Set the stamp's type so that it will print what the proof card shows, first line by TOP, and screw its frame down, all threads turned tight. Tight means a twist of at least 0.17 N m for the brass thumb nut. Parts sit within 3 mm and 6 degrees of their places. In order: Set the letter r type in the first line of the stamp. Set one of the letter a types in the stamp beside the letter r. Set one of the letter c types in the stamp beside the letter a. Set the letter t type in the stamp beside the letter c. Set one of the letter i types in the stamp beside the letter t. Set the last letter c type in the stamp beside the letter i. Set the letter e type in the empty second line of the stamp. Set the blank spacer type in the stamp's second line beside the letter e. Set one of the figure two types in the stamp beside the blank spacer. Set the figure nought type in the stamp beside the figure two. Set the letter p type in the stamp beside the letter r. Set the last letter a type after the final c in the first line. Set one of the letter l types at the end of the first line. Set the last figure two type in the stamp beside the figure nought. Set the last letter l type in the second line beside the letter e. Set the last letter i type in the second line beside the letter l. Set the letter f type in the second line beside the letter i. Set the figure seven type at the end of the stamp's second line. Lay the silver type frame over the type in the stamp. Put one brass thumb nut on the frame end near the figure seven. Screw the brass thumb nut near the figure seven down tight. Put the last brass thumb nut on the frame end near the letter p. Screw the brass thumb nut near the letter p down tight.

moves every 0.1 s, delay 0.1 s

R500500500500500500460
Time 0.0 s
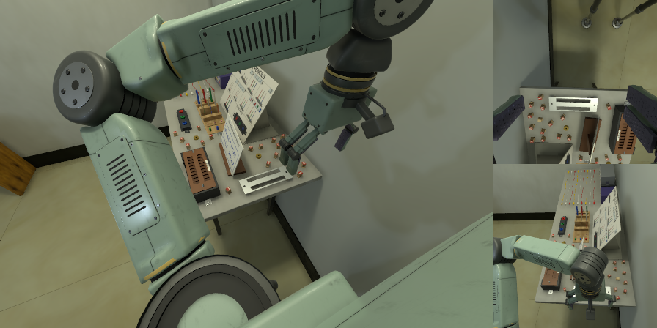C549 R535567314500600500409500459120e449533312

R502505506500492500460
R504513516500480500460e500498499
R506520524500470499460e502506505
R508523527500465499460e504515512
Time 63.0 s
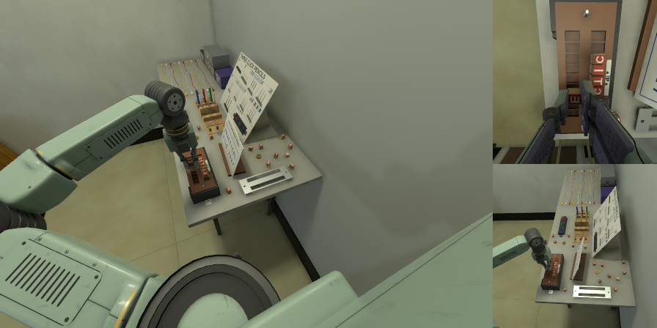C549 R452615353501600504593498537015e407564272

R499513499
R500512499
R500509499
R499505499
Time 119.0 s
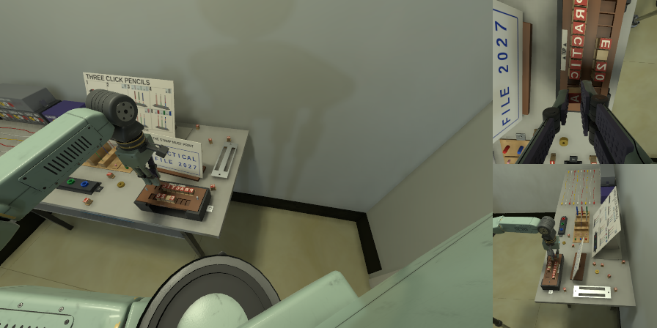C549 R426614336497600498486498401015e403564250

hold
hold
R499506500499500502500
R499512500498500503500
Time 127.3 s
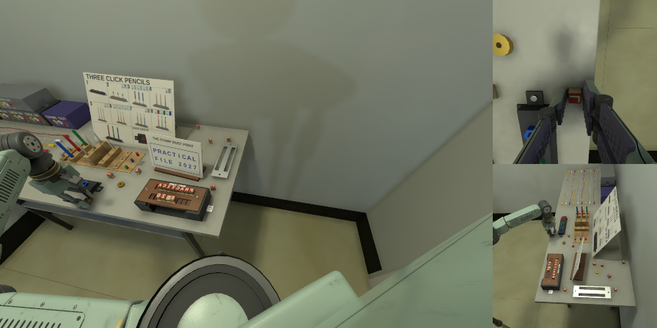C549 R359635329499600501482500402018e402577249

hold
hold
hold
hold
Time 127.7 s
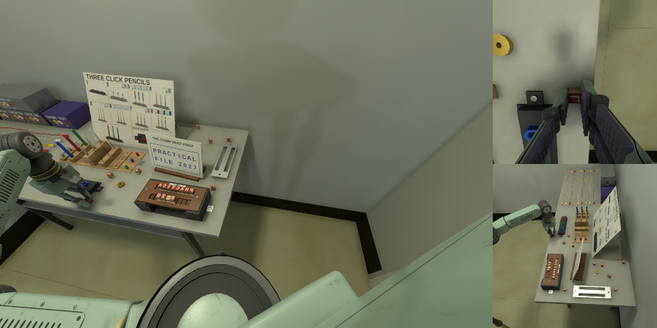C549 R359635329499600501482500402015e402577249

hold
R500490500
R501479500
R503471500
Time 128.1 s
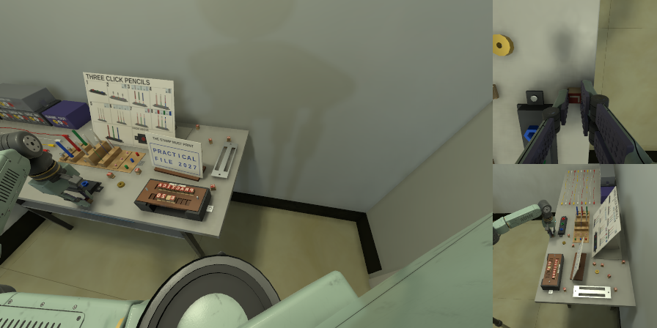C549 R359634329499600501482500402015e402576249

R508470501
R526475503e501490492
R544481506e500495490
R554485506499501501500
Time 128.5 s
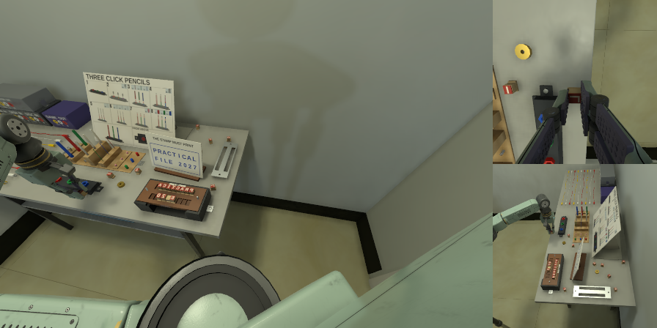C549 R364622329499600501482501402015e403570247

R558486507
R559488507
R558488507
R558488507499500500500
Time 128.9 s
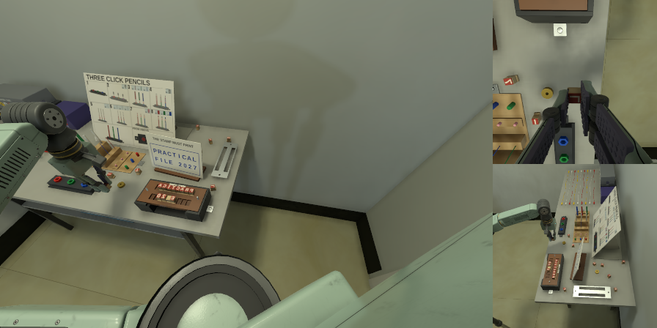C549 R388616332497600500482500402015e403568244

R557488507
R557491507
R551497506
R536507505500500500500
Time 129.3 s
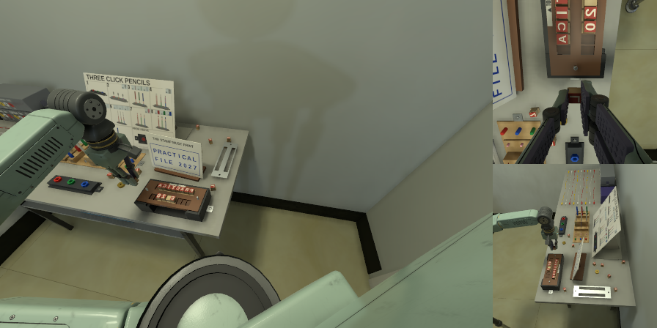C549 R412611335496600499482499402015e403564247

R519513503
R508511501
hold
hold
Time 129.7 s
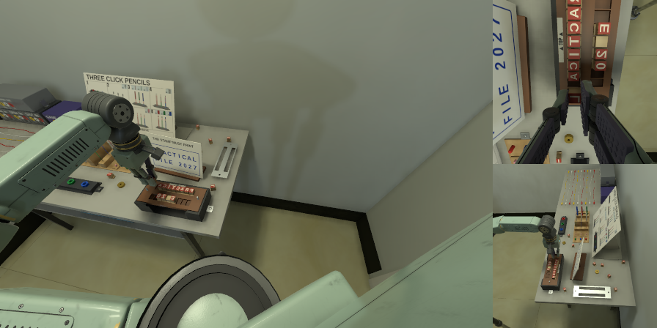C549 R422615336496600499482499402015e403565249

hold
R500506500499499502500
R500512500498499503500
R501513501
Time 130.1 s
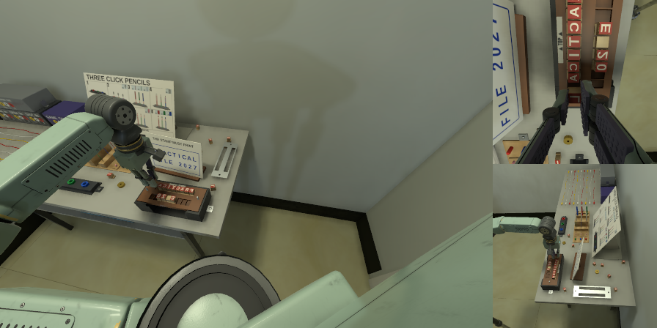C549 R422617336494600499482498402015e403565250

R500512501499500501500
R501508501
R501505501
R502502501
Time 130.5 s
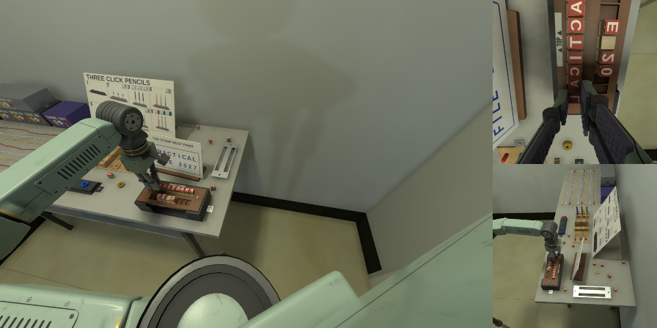C549 R423621337493600497483496402015e403566251

R502502502
R503502502
R503502501
R502503500501500498500
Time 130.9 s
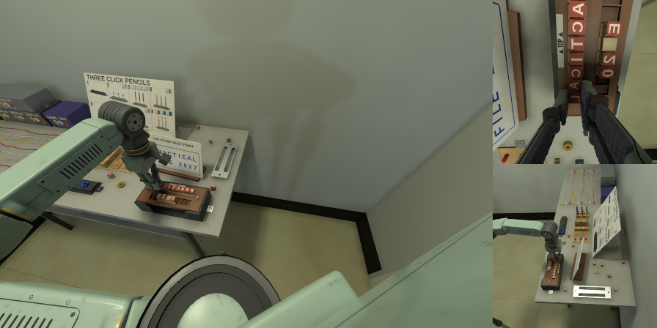C548 R423621337492600497483496402015e403566252

R500504500502500497500
R498504500503500495500
R498503500502500495500
R498502500502500497500
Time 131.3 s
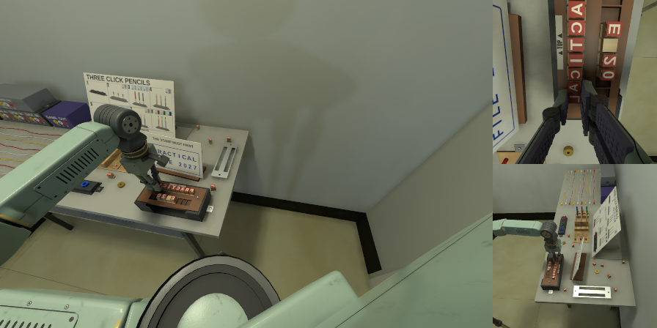C549 R423622337498600499482499402015e403568250

R499501500501500499500
hold
hold
R499501501500500500510
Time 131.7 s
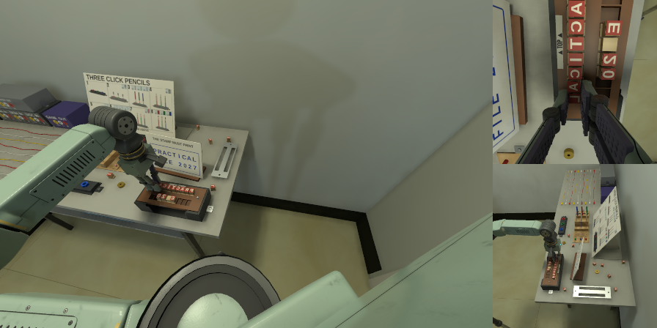C549 R423623336500600500482500402015e403570249

R499501501500500500509
R500500500
hold
R500494500
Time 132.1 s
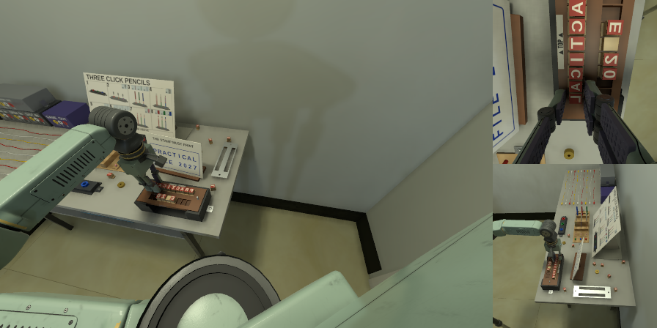C549 R423623337500600500482500402024e403570249

R500485501
R501476509500500500506
R504470522499501500500
R506467534499503501500
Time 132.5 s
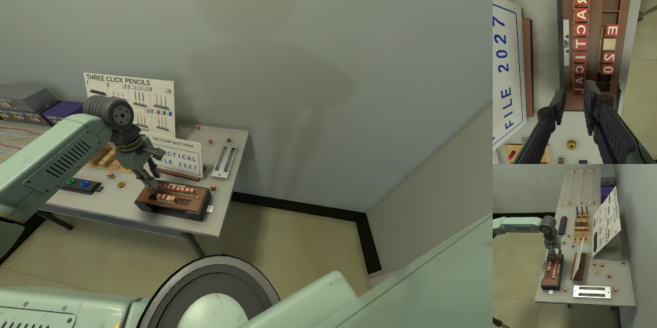C548 R423615339500600500482500402025e403567250

R508463542499505501500
R507465542500506501500e515470542
R507470538500506501500e517471536
R506476534500508501500e516481534
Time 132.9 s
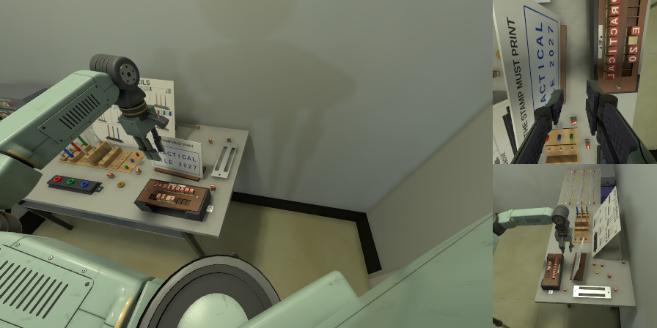C549 R426600356499600499475499403030e408556268

R506479535500512501500
R507485537499516501500
R509491539499522502500
R510498539499526502500
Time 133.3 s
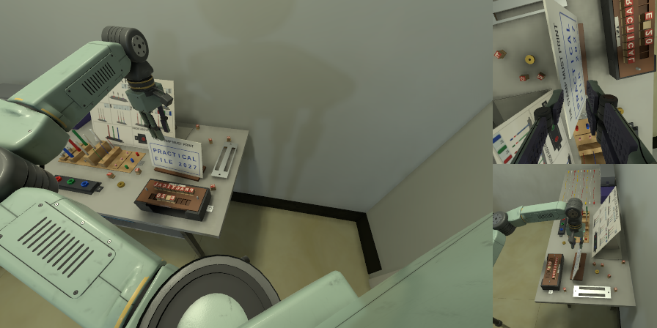C549 R429592372497600498456497410030e415550284

R510506537499528501500
R509515532498526501500
R507524524499521501500
R504534516500516501500
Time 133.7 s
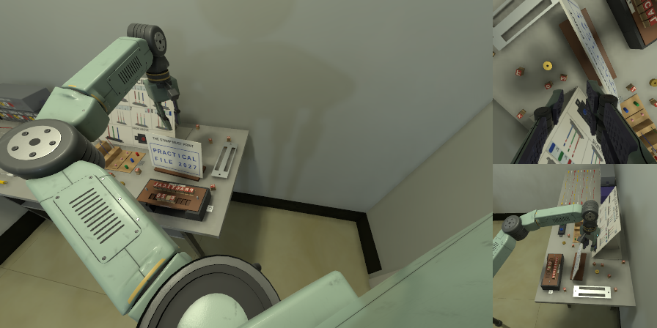C549 R433595386495600496426494433030e424552300

R502542512500512500500
R501549510500508500500
R500554509500506500500
R499550507500505501500
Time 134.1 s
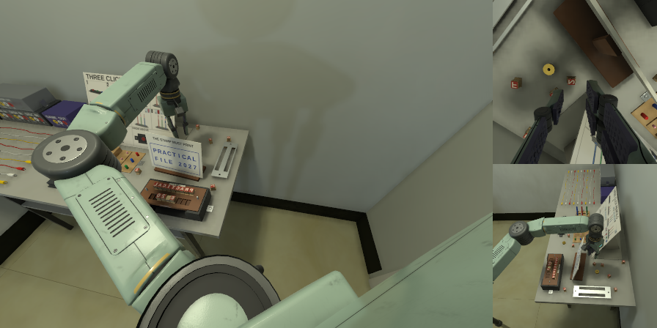C549 R434614391494600496416493446030e425561304

R499538505500503500500
R500523503500502500500
hold
hold
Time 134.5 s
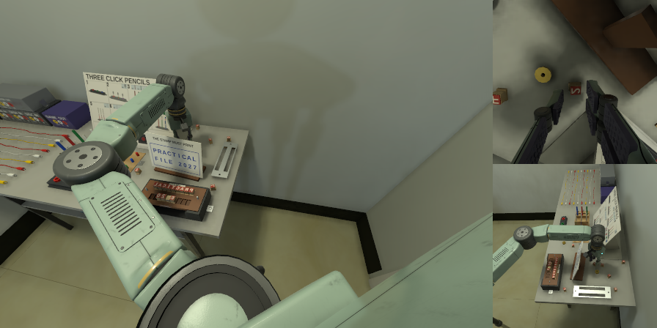C549 R434628393494600496414493450030e425569306

R500499500
R500500500
R500504500501499500500
R499511499
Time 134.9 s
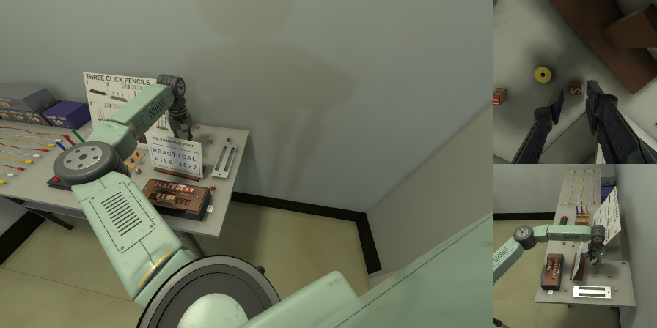C549 R434628393494600496414493450030e425569306

R498515498500499500500
R499516499500499500500
R499512500500499500500
hold
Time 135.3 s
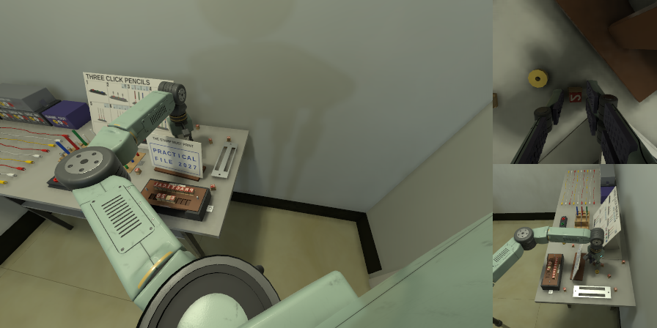C549 R433634393494600497415493448030e424572305

hold
R500500499500500500470
hold
R500500500
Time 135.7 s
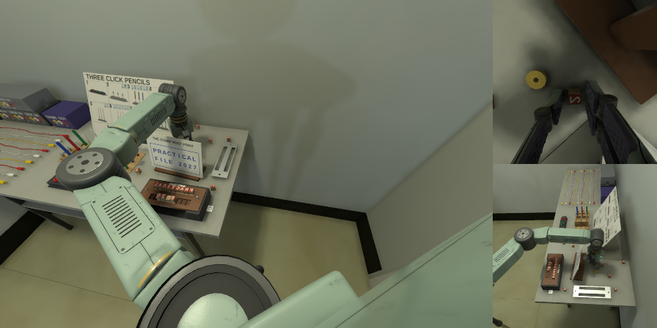C549 R433635393494600497415493448028e424573305

hold
hold
hold
hold
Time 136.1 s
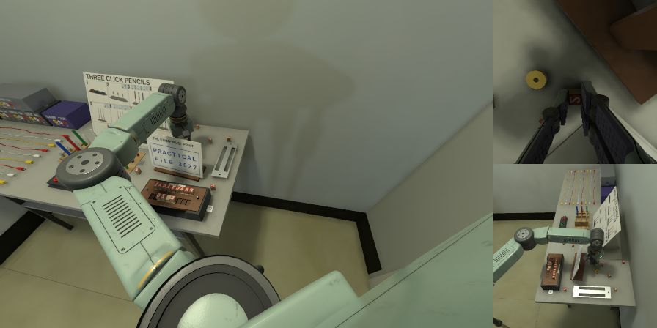C549 R433635393494600497415493448015e424573305

hold
hold
hold
R501489500
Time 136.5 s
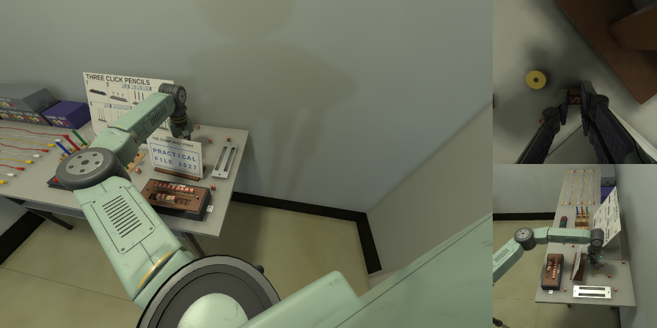C549 R433635393494600497415493448015e424573305

R501478500500499500500
R502467499501497500500
R502461497501495500500
R502453493501487500500
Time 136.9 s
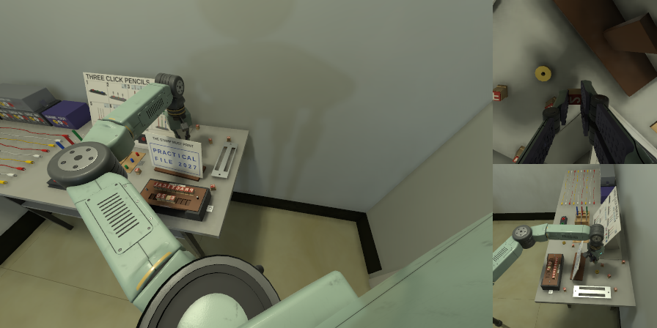C549 R434625392494600497416494446015e424568305

R502447490501478500500
R501450488501470500500
R500461487502464500500
R499472487502463500500
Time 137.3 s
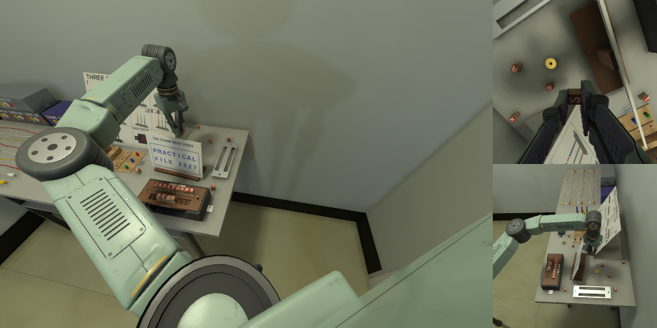C549 R434604388494600498440495420015e424558302

R498478487502465501500
R498481487502464501500
R498484486502462500500
R498487484502460500500
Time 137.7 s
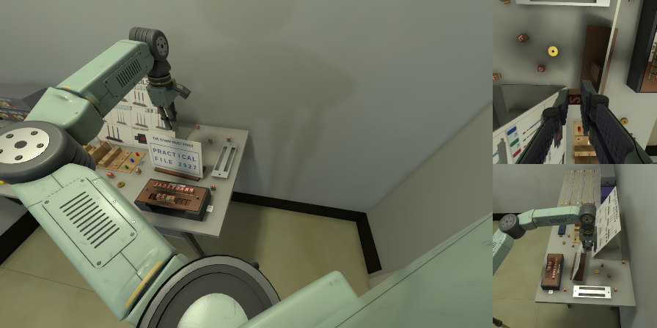C549 R434595382494600498490498401015e422551297

R497491483502460500500
R496494483502460500500
R496497482502461500500
R496500483502463500500
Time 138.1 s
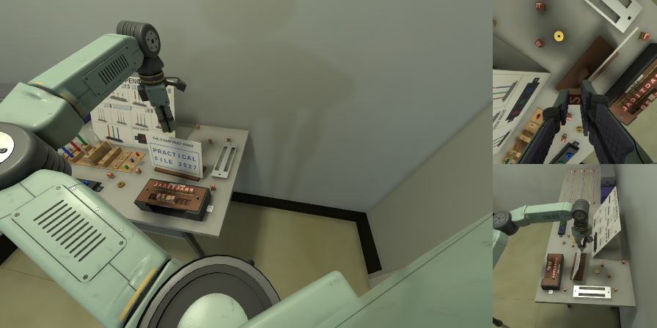C549 R432591375495600499547501412015e420546290

R496502483502465500500
R496503482502463499500
R496504481502462499500
R496505481502461500500
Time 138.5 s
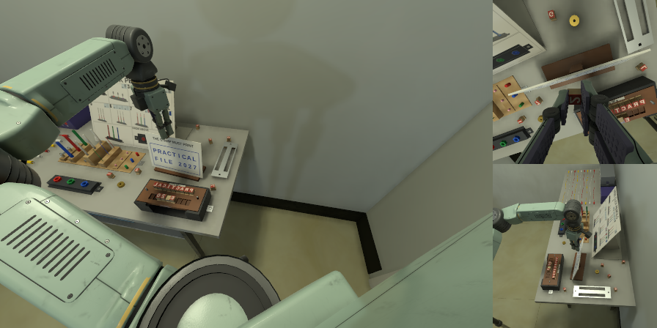C549 R431592368496600500586503448015e417543281

R496505480502460500500e491502479
R496505479502461499500e489509480
R495506479502461499500e492504478
R495507480501462499500e495499479
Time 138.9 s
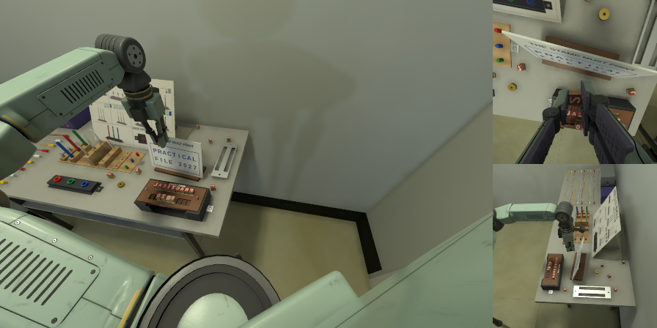C549 R429594359496600501600504504015e413544272

R496507480501463499500e492507481
R497508479501464499500e492508479
R496511477502463499500e495502475
R496515473502462499500e495503471
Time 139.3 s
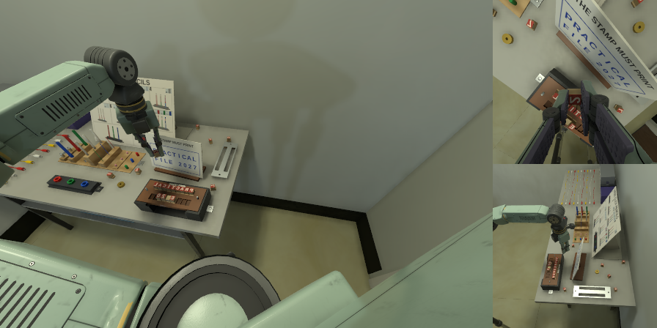C549 R427598350497600501584502555015e410545263

R496520467501460499500e491514467
R496527462501461499500e492516462
R496531461501464498500
R497528466501471499500
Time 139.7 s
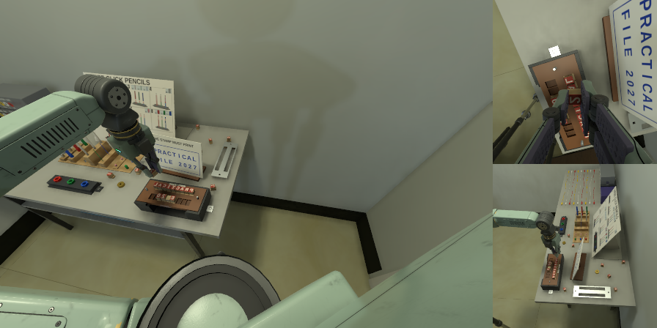C549 R426607335497600502541499591015e407549249

R498520476500481499500
R499511487500490499500
hold
hold
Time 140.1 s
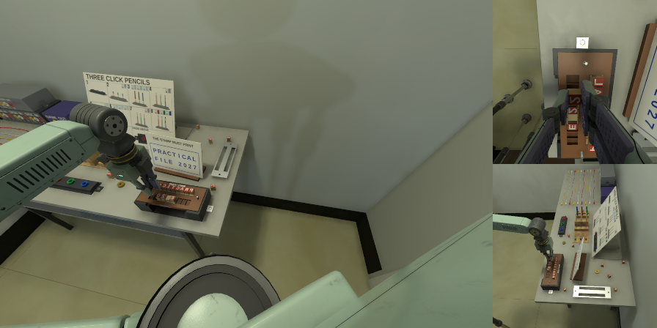C549 R425615327498600503517498598015e407551237

hold
hold
R500506500501501502500
R500512499502502504500
R500513499
